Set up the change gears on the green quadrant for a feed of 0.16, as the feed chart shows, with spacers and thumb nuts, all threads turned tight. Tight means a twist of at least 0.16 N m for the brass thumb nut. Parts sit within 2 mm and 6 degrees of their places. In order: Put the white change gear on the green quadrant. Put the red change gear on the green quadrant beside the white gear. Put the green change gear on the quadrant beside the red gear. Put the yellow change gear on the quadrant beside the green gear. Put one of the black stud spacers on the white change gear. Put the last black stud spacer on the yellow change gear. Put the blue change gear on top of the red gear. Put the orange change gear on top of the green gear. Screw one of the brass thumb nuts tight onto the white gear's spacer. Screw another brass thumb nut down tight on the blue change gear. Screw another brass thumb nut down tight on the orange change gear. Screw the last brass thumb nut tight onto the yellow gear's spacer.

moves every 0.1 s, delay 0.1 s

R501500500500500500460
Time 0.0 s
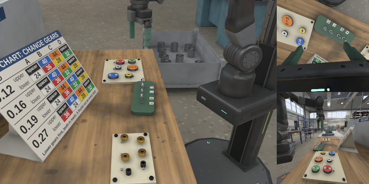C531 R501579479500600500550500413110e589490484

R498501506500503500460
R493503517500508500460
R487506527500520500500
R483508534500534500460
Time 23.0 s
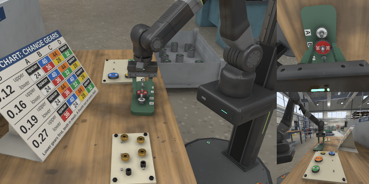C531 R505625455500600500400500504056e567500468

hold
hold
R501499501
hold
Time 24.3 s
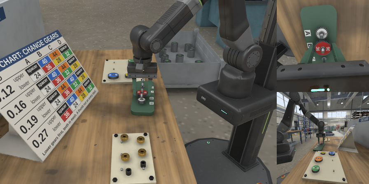C531 R505625455500600500400500504047e567500468

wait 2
R501499500500499500500
R501498500500497500500
R501498500500494500500
R501498500500493500500
R501500500
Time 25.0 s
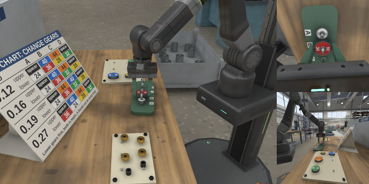C531 R505625455500600500400500498047e567500468

R501502500
R501505501
R501507501500499500500
R501506501
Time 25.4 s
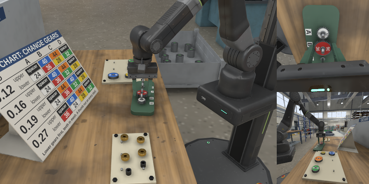C531 R505627455500600500400500496047e566500467

R501504500500500500510
R501502500500500500509
hold
hold
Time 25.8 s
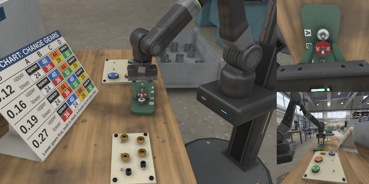C531 R505628455500600500400500495047e566501467

hold
hold
hold
hold
R501486501
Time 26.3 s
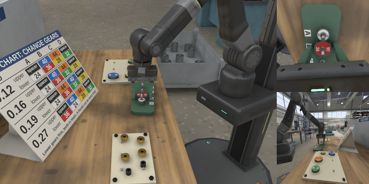C531 R505628455500600500400500495056e565501467

R500472503500501500496
R499464515
R496465530
R494477546500501500500
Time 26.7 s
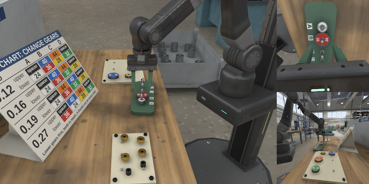C531 R504615461500600500400500496052e573496473

R493491557500502500500
R492499562500502500500
R492501563500502500500
R491502563501502500500
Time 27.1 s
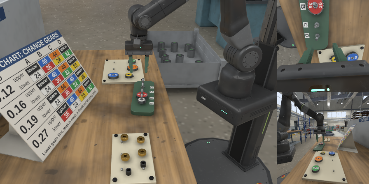C531 R500613487501600499400501499052e572496483

R491501563501502501500
R492501563501502501500
R492502564501502500500
R492502563501502500500
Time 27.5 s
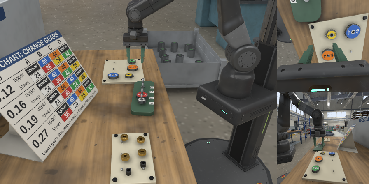C531 R496613515500600499400500502052e566498494

R492503563501502500500
R492506561501502500500
R492511557501502500500
R495516541
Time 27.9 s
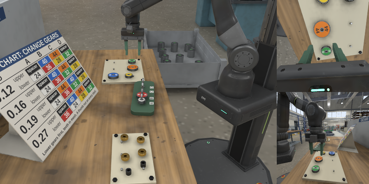C531 R493616542500600500400500505052e558503506

R497518524
R499511510
hold
R501500499
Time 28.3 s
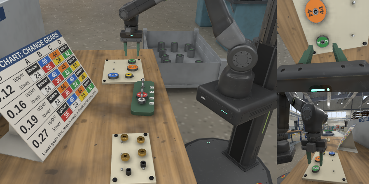C531 R492621549500600500400500505052e554506510

hold
hold
hold
R501510498
R501519497
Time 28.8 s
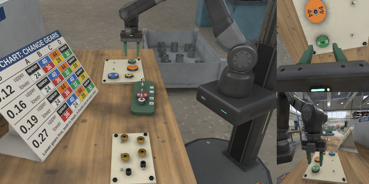C531 R492622548500600500400500505052e553507510

R501519498
R501514499
R501509500
R501504500
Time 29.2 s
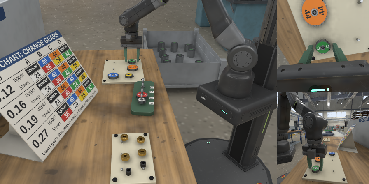C531 R492630548500600500400500505052e550509511

R501501500
hold
R501499499500500500482
hold
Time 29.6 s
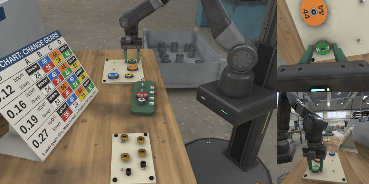C531 R492631548500600500400500505052e550510511

hold
R501500500
hold
hold
R501500500500500500491
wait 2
R501489500
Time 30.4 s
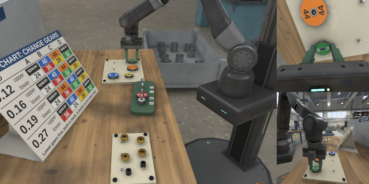C531 R492630548500600500400500505042e550510511

R501477497
R504466485
R506463470
R509471455
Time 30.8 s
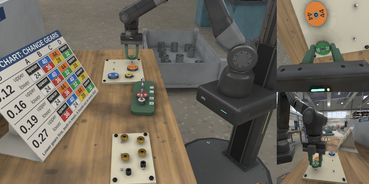C531 R493620544500600500400500505042e558503505

R510483444
R511492439
R511496438
R511498439
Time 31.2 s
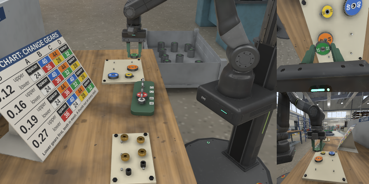C531 R497613519500600501400500505042e567498494

R512499439
R512500438
R511500438
R511500439
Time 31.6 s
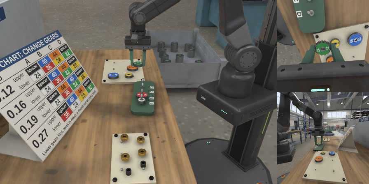C531 R501613492500600501400500505042e572495484

R511501442
R509504454
R506506469
R503504485
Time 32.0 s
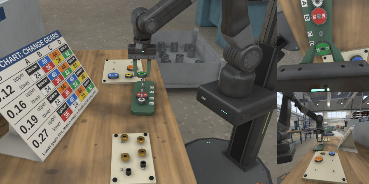C531 R505615470500600501400500505042e574495476

hold
hold
hold
R500501500
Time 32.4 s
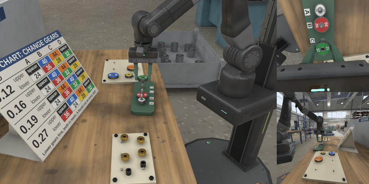C531 R505615468500600500400500505042e574495476

R500504500
R500506500
R501508500
R501512500
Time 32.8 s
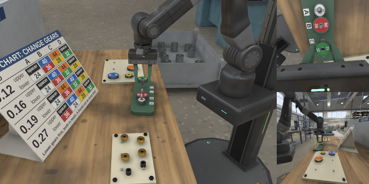C531 R505618468501600500400500505042e572496475

R500514500
R500514500
R500513500
R500513500
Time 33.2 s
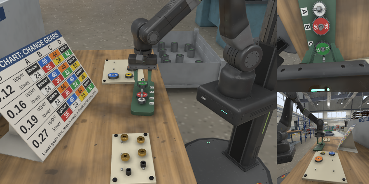C531 R505624468501600500400501505042e568498474

R500510500
R500506500
R500504500500500501510
R500502500500500501508
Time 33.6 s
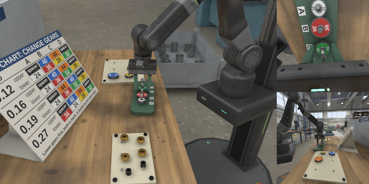C531 R505628468500600500400500505042e565500473

hold
hold
R501499500
hold
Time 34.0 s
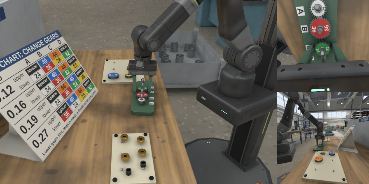C531 R505629468500600500400500505050e565500473

hold
hold
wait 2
R501489500
R500478501
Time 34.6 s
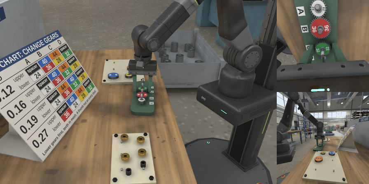C531 R505628468500600500400500505050e567499473

R498468507500501500500
R495464515500504500496
R488474530500514500500
R482489544500523500500
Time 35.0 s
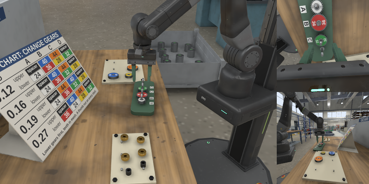C531 R503614472499600500401499510050e573495479

R479499550500527500500
R479504550500527500500
R481509547500525500500
R483513542501522500500
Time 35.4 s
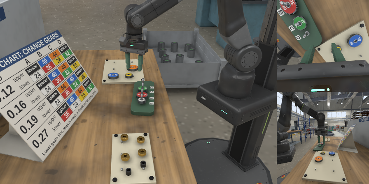C531 R494614494500600499412500548046e564499486

R488516529501514500500
R494516516
R498510506501501501500
hold
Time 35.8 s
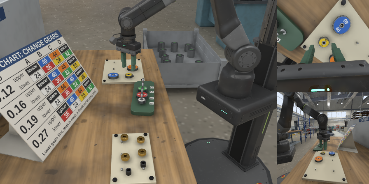C531 R489621505500600500422501562046e558502490

hold
R502499500500500500500
R502501500
R501510499
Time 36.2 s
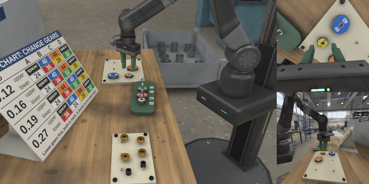C531 R489621505500600500422500563046e557502489

R502519499
R502519500
R501513500
R501508500
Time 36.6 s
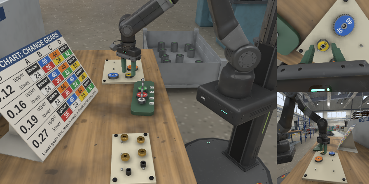C531 R489629505500600500422500563046e553505489

R501504499
hold
R501500500
R501500500500500500482
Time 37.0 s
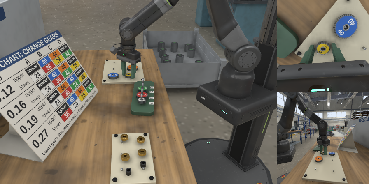C531 R489631505500600500422500563046e552506489

hold
hold
hold
hold
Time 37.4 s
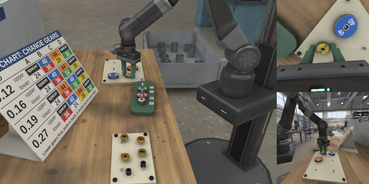C531 R489631505500600500422500563037e552506489

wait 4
R502499500
hold
R502498499
hold
hold
R502499500
R502498500
R502490500
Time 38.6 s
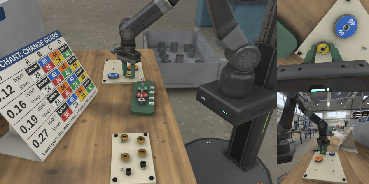C531 R489631505500600500422500563037e552505489

R503480499500499500500
R506468493500491500500
R510462484500482500500
R518469471500474500500
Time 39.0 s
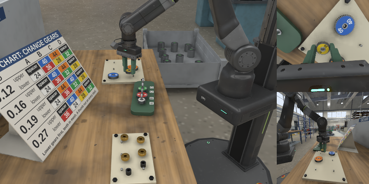C531 R491620503500600500416500555037e561500488

R525481460500469500500
R527491455500467500500
R526498456500470500500
R521504466499481500500
